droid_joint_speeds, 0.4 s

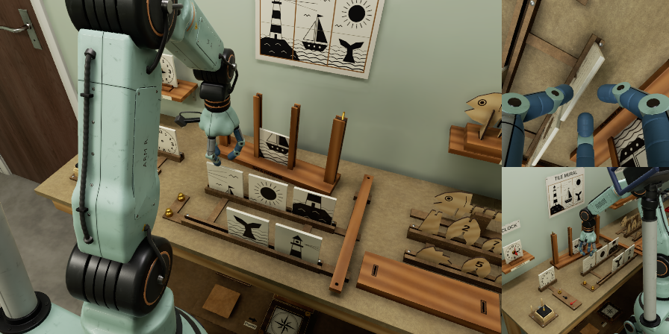R joints -8 8 116 -2 46 9, 385 57 145, 0 1 -100, 100 0 0, 29, tips 0 -23 146, 20 11 146, -19 11 146. Torso joints 201. Base. Camera -248 -314 754, 68 31 -66, 40 -91 -1

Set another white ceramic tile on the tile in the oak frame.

[0.05, 0.11, 0.07, 0.01, -0.18, -0.06, 0.80, 0.000, 0.000, 0.000, 0.000, 0.000, 0.000, 0.000, 0.000, 0.000, 0.000, 0.000, 0.000, 0.000]
